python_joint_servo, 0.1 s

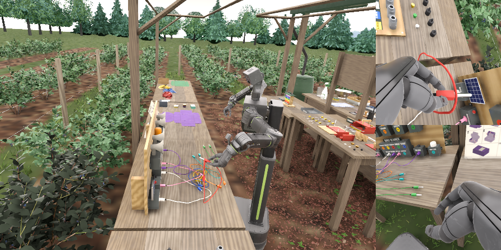R joints 31 118 -68 115 -13 54 136, 270 -372 1022, -37 66 -66, 93 33 -18, 11, tips 12 22 105, 13 56 105, 5 37 62, -8 33 56, -17 33 50. L joints 101 123 -84 73 101 -60 82, 240 775 1132, 90 -19 -40, 11 -78 62, 1, tips 10 -30 104, 15 -49 106, 5 -38 53, -8 -36 47, -18 -35 43. Torso joints 760. Base. Camera 77 1874 1739, 24 -91 -35, -96 -27 5
right.servo_j([0.535, 2.055, -1.191, 2.002, -0.231, 0.938, 2.372])
right.gripper.move(0.011)
right.move_thumb(0.012, 0.022, 0.105)
right.move_index(0.013, 0.056, 0.105)
right.move_middle(0.005, 0.037, 0.062)
right.move_ring(-0.008, 0.033, 0.056)
right.move_little(-0.017, 0.033, 0.050)
left.servo_j([1.756, 2.143, -1.470, 1.273, 1.760, -1.054, 1.430])
left.gripper.move(0.001)
left.move_thumb(0.010, -0.030, 0.104)
left.move_index(0.015, -0.049, 0.106)
left.move_middle(0.005, -0.038, 0.053)
left.move_ring(-0.008, -0.036, 0.047)
left.move_little(-0.018, -0.035, 0.043)
torso.move(0.760)
base.move(0.000, 0.000, 0.000)

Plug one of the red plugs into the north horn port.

right.gripper.move(0.012)
right.move_thumb(0.013, 0.022, 0.104)
right.move_index(0.013, 0.057, 0.105)
right.move_middle(0.005, 0.036, 0.062)
right.move_little(-0.018, 0.033, 0.050)
left.servo_j([1.756, 2.143, -1.471, 1.275, 1.760, -1.052, 1.433])
left.gripper.move(0.000)
left.move_thumb(0.016, -0.052, 0.095)
left.move_index(0.017, -0.027, 0.096)
left.move_middle(0.005, -0.038, 0.052)
left.move_ring(-0.009, -0.036, 0.047)
